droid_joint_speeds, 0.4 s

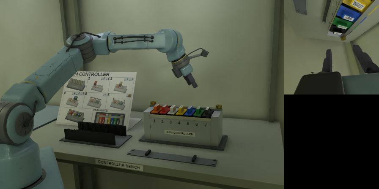R joints -49 65 -87 84 56 74 134, 711 73 263, 48 -11 -87, 21 98 0, 50. Torso joints 582. Camera 124 -851 482, 36 90 -23, 92 -38 -5

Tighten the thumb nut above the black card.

done
